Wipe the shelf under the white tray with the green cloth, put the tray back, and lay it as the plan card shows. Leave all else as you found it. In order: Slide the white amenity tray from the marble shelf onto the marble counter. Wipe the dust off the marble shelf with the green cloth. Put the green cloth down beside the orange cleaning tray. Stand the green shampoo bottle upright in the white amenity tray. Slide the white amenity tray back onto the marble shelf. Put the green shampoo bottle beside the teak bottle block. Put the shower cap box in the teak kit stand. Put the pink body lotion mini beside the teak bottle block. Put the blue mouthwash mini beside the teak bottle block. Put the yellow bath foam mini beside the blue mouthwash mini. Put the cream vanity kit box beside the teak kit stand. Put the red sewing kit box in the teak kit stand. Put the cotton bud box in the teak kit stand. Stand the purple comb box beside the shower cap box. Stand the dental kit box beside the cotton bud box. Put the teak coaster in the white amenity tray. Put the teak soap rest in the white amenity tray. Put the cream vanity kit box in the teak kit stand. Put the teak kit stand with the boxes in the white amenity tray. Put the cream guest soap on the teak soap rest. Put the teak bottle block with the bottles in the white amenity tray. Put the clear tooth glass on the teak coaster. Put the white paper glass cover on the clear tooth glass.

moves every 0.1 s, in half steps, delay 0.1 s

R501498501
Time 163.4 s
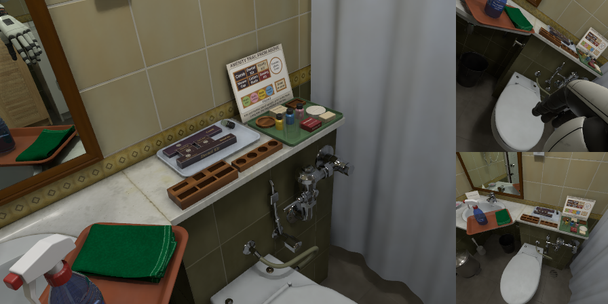C534 R571614247500600500458500591137t521485675i530648677m506649678r482650673l460647646e687546256

R501494501
R501484501e500484500
R501468501e500466500
R501454501e500458500
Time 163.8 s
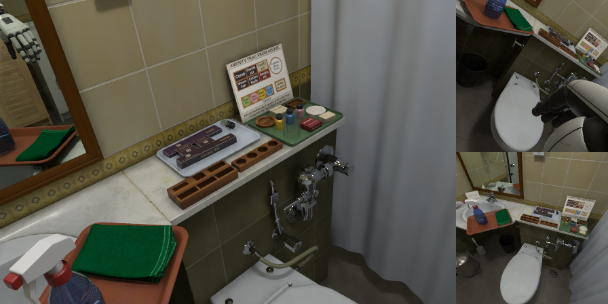C534 R571610247500600500458500591137t521485675i530648677m506649678r482650673l460647646e687542256

R503446500e500458500
R503448500e500458500
R501456501e500458500
R501460501e499460499
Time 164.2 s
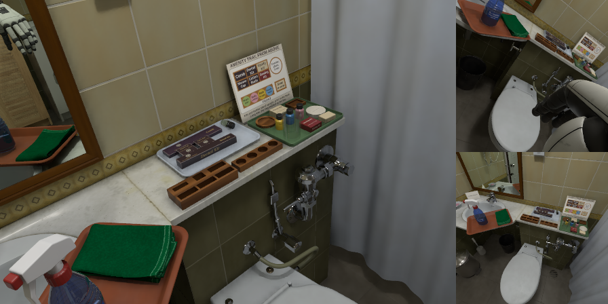C534 R572599247500600500458500591137t521485675i530648677m506649678r482650673l460647646e687533256

R501460501e499460499
R501460501e500460500
R501458501e500460500
R501460501e500460500
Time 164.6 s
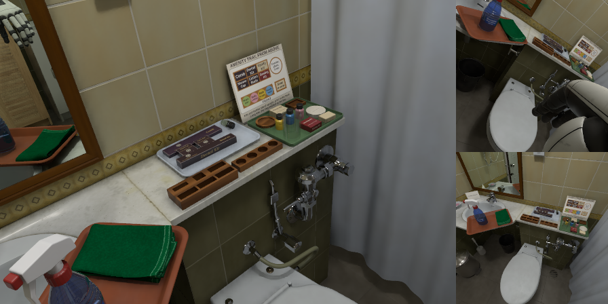C534 R571590247500600500458500591137t521485675i530648677m506649678r482650673l460647646e687524256

R501470501e500460500
R501484501e499470499
hold
hold
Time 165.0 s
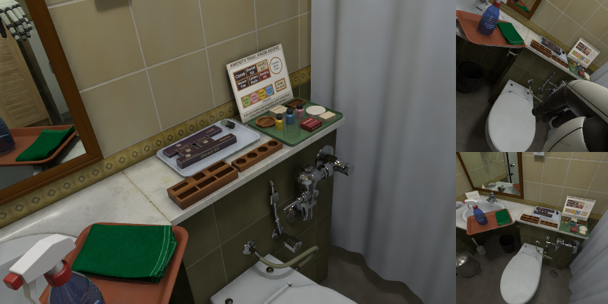C534 R571587247500600500458500591137t521485675i530648677m506649678r482650673l460647646e687518256

hold
hold
hold
B504499501
B514498505
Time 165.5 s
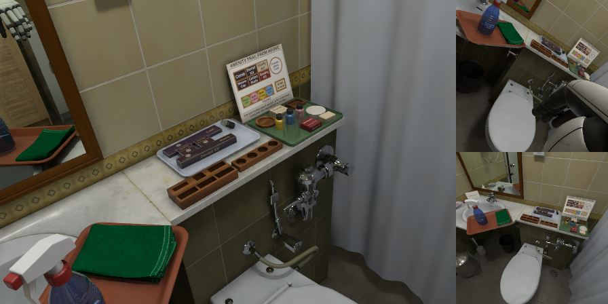C534 R571587247500600500458500591137t521485675i530648677m506649678r482650673l460647646e687518256

B526496509
B538495512
B548493515
B556492519
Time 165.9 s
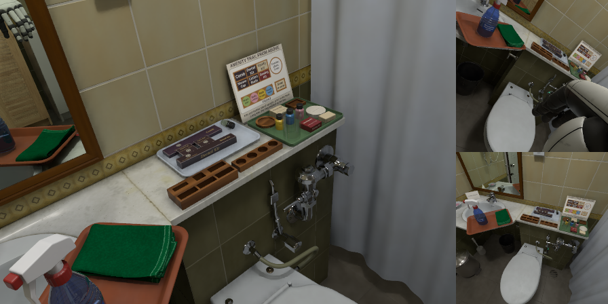C534 R568587256500600500455500589137t521485675i530648677m506649678r482650673l460647646e682518271

B560492520
B562492521
B562491521
B560491520
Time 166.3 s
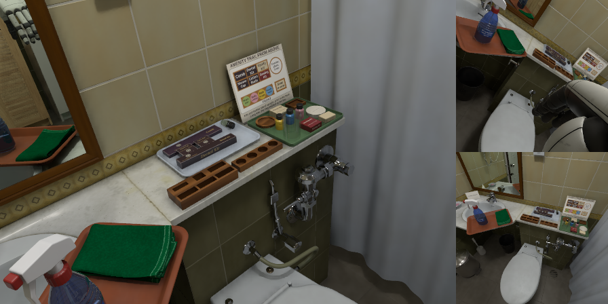C534 R559587274500600500449500586137t521485675i530648677m506649678r482650673l460647646e672518296

B554493518
B546494515
R503498497 B537495512
B525496509
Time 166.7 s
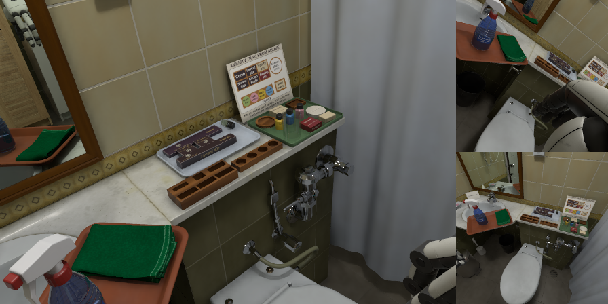C534 R550587290500600500445500583137t521485675i530648677m506649678r482650673l460647646e663518315

B513498505
B506497502
B510491504
B521482509
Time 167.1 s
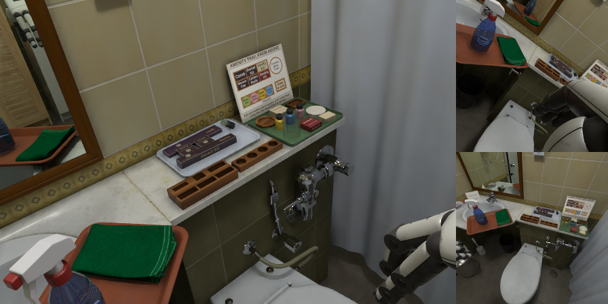C534 R549587292500600500444500583137t521485675i530648677m506649678r482650673l460647646e662518320

B532473514
B539467517
B544463519
B546462520
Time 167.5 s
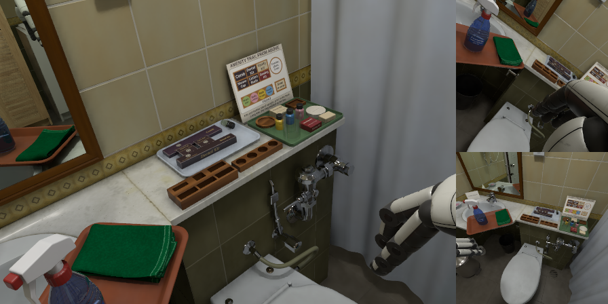C534 R552587306500600500440500580137t521485675i530648677m506649678r482650673l460647646e664518341

B546462520
B542465519
B536470516
B528477512
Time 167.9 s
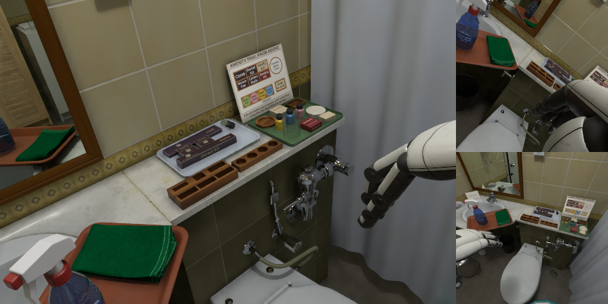C534 R555587325500600500435500576137t521485675i530648677m506649678r482650673l460647646e664518364

B518485508
B508493504
B508495503
B519490507
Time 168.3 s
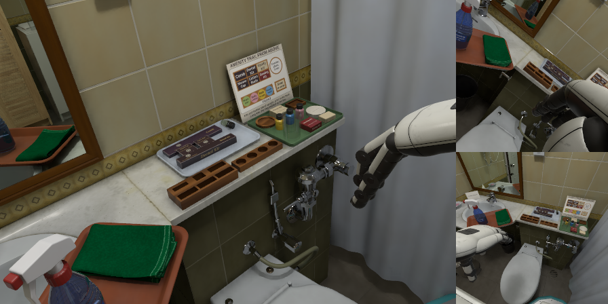C534 R555587330500600500434500575137t521485675i530648677m506649678r482650673l460647646e663518371

B533483512
B543477515
B548475518
B549475518
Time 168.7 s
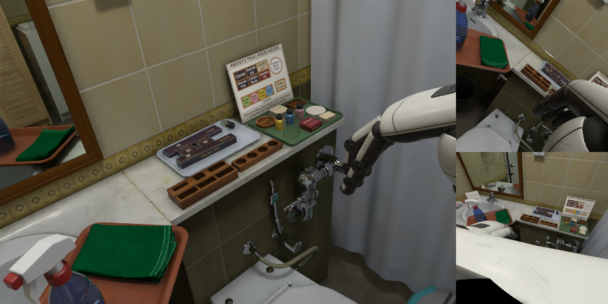C534 R552587342500600500431500573137t521485675i530648677m506649678r482650673l460647646e658518389

B545477517
B536481514
B525487510
B512494504
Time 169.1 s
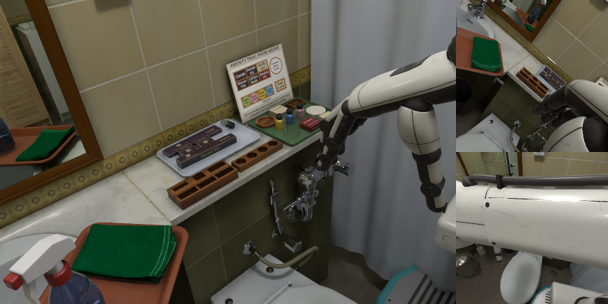C534 R548587356500600500428500569137t521485675i530648677m506649678r482650673l460647646e653518406

B510498500
B522497499
B537495500
B544493500
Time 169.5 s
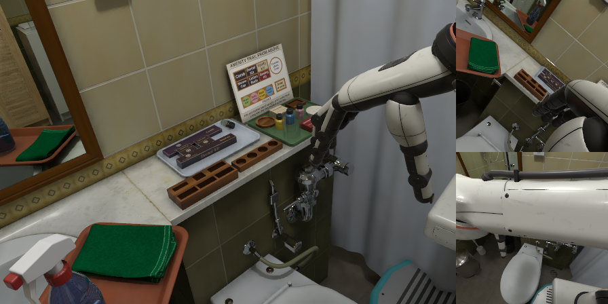C534 R544587361500600501428499569137t521484675i530648677m506649678r482650673l460647646e647518414

B541494500
B531496500
B515498500
hold
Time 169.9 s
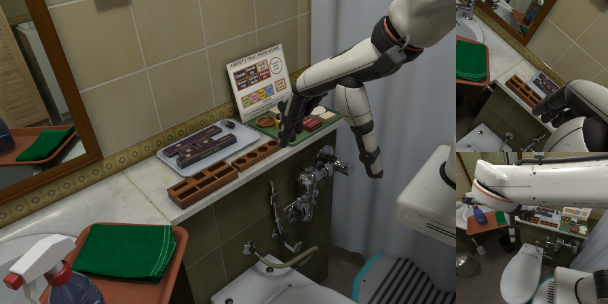C534 R534587375500600500428501569137t521484675i530648677m506649678r482650673l460647646e639518425

hold
hold
hold
hold
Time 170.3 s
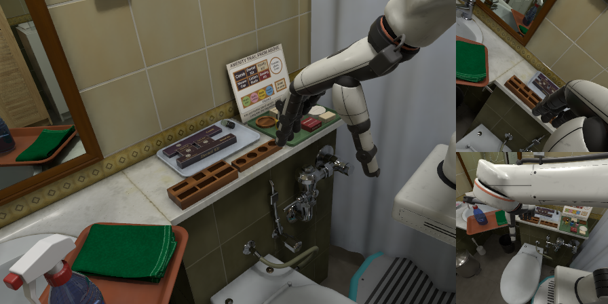C534 R534587374500600500428500569137t521484675i530649677m506649678r482650673l460647646e639518424

Rt520512503i501508497m500503500
Rt564550497i503525488m500520497r499510497l499502499
Rt583592473i506543473m500538490r497525490l495505497
Rt554619444i506541470m501550478r494544476l489515488
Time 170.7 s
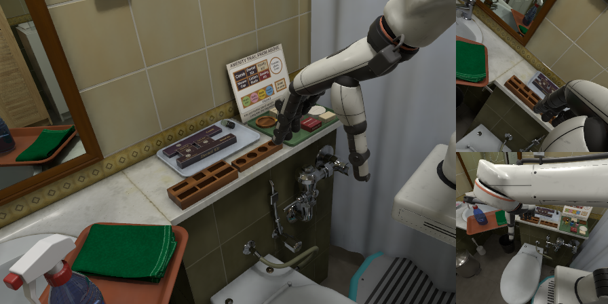C534 R534587374500600500428500569128t571516676i532666669m506664676r482657671l459648645e639518424

Rt498610436i505532470m501544473r495537477l486525477
Rt472568459i502514485m500523483r497520485l489521480
Rt476526486m500511489r499509491
Rt489504502i501498501m500495504r499504496l497506492
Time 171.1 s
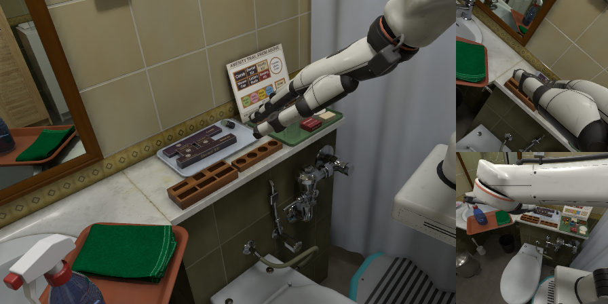C534 R534587375500600500428500569044t589642608i537701642m506714650r476698646l446670627e639518424

Rt493491513i503484514m500434531r501471519l499496504
Rt485481521i504476520m501363508r506394523l507443525
Rt473475521i503468521m501360439r510358468l520392500
Rt471479513i502479511m501421414r508398418l522396447
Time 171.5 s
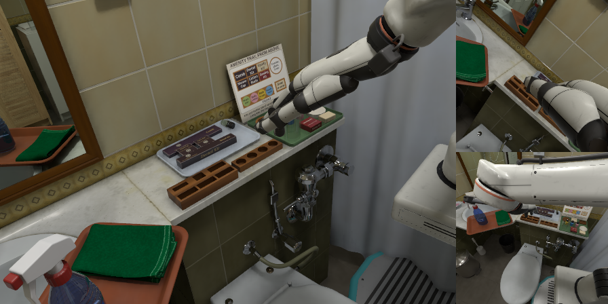C534 R534587374500600500428500569000t573629627i540675664m507600670r480621671l452632649e639518424

Rt479490503i501491504l506448432
Rt490495499i500497500l507491459
Rt498496500i500502498m500501495r500501491l505501490
R500500503t499500499i500503498r500501495l502501494
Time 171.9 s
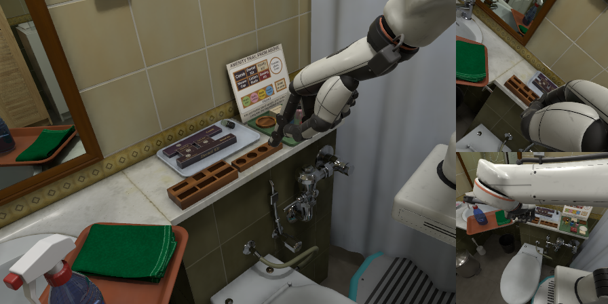C534 R534587374500600500428500569000t546613633i540652676m508556593r486552588l467551583e639518424

R491506516500498500500t500499501i501504497
R480514534500496500500t500499500l501501497
R469522552499494501500l500501499
R460526566500492503500t500499500
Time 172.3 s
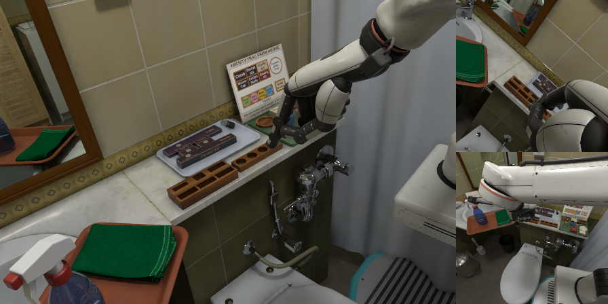C534 R530590381500600500426500567000t547611634i540650676m508557591r486553583l469553578e640518425

R452530578500488503500i500506497
R446534586501484504500
R444536590503482506500i501506497
R446534589501482507500i501506497
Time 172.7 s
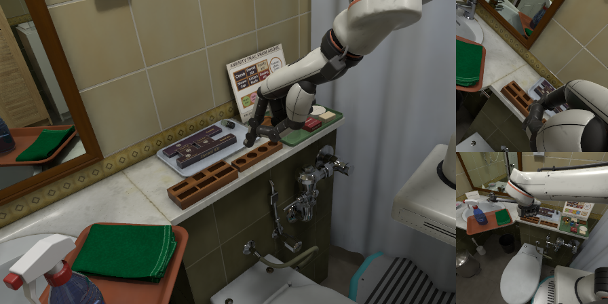C534 R518597398500600500418500558000t546611634i540650676m508557591r486553583l469554577e641518426

R446534589501480507500i501506497
R446534589501478507500i501506497
R446534589501478507500i501506497
R444534590502478509500i501506497
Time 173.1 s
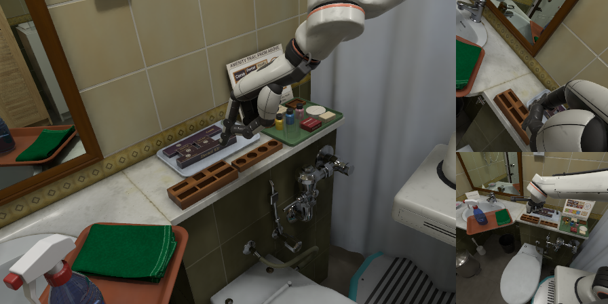C534 R505605417498600500410498543000t546611634i540650676m508557591r486553583l469554577e638518425

R446534589502476509500i501506497
R446536589501476507500
R449534584501478507500
R450532582502478509500
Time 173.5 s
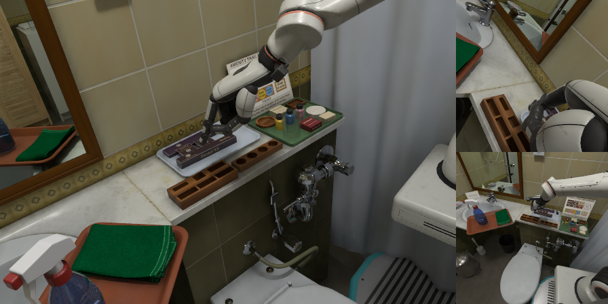C534 R494613433495600500404496528000t546611634i540650676m508557591r486553583l469554577e627519426

R453530577502478509500
R458528573501480507500
R458530570501480507500
R460532569501480507500
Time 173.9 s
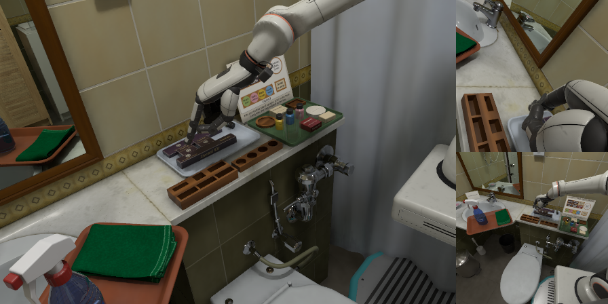C534 R483619449492600499401493511000t546611634i540650676m508557591r486553583l469554577e615522432

R460534566501480507500
R460536563501478507500
R463538560503478506500
R472540549501482504500
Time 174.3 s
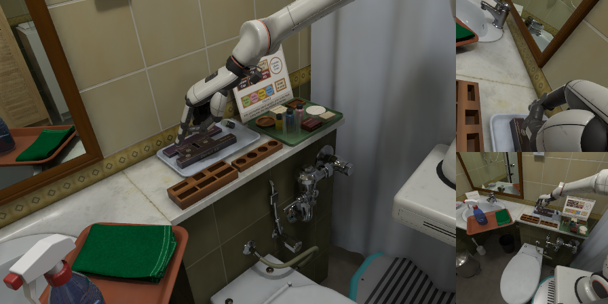C534 R474627463490599499401490495000t546611634i540650676m508557591r486553583l469554577e602528440

R483538529500490506500
R494530511498496504500
R500514503500498503500
hold
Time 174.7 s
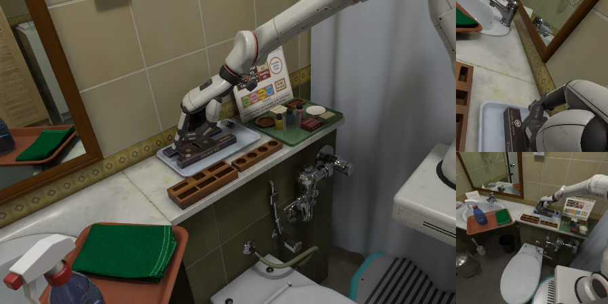C534 R470635469488599498401488488000t546611634i540650676m508557591r486553583l469554577e597532444

hold
hold
hold
R503496497
hold
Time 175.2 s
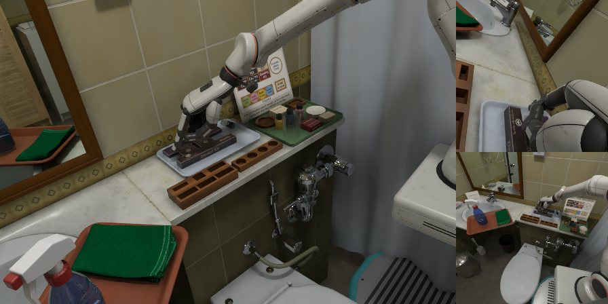C534 R470635468488599498402488487000t546611634i540650676m508557591r486553583l469554577e597531444

R504496499
hold
hold
hold
R504514502
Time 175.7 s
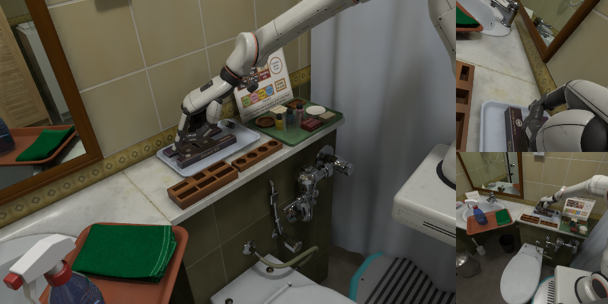C534 R470635468488599498402487487000t546611634i540650676m508557591r486553583l469554577e597531444

R505532503500502500500
R505538503
R504532502
R503518500
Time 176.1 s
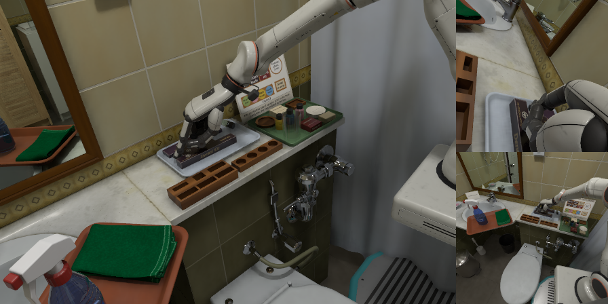C534 R471642469488599498401488488000t546611634i540650676m508557591r486553583l469554577e595533445

R501508499
R499502496i500506497
R496502493i500506496
R492500491i501507495
